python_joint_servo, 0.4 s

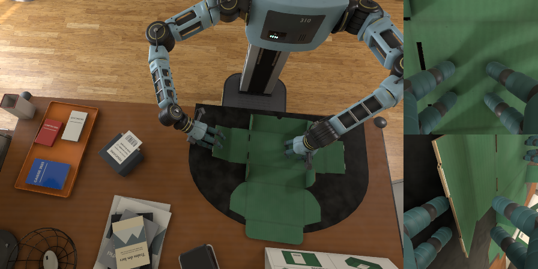R joints 63 66 -72 88 -50 59 106, 525 -219 40, 17 78 -60, 13 59 80, 41, tips 19 -29 131, 19 29 131, -19 29 131, -19 -29 131. L joints 105 25 -116 84 -70 68 -37, 522 86 23, 1 -9 -100, 0 -100 9, 30, tips 19 23 131, 19 -24 131, -19 -23 131, -19 23 131. Torso joints 588. Base. Camera 835 -219 980, -34 -6 -94, -13 99 -2
right.servo_j([1.098, 1.145, -1.255, 1.538, -0.869, 1.031, 1.845])
right.gripper.move(0.041)
right.move_thumb(0.019, -0.029, 0.131)
right.move_index(0.019, 0.029, 0.131)
right.move_middle(-0.019, 0.029, 0.131)
right.move_ring(-0.019, -0.029, 0.131)
left.servo_j([1.834, 0.430, -2.027, 1.465, -1.229, 1.184, -0.653])
left.gripper.move(0.030)
left.move_thumb(0.019, 0.023, 0.131)
left.move_index(0.019, -0.024, 0.131)
left.move_middle(-0.019, -0.023, 0.131)
left.move_ring(-0.019, 0.023, 0.131)
torso.move(0.588)
base.move(0.000, 0.000, 0.000)

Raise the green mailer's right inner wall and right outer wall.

right.servo_j([1.066, 1.153, -1.200, 1.589, -0.672, 0.975, 1.769])
right.gripper.move(0.042)
left.servo_j([1.820, 0.436, -2.028, 1.464, -1.228, 1.171, -0.660])
left.gripper.move(0.031)
left.move_index(0.019, -0.025, 0.132)
left.move_middle(-0.019, -0.028, 0.132)
left.move_ring(-0.019, 0.024, 0.131)
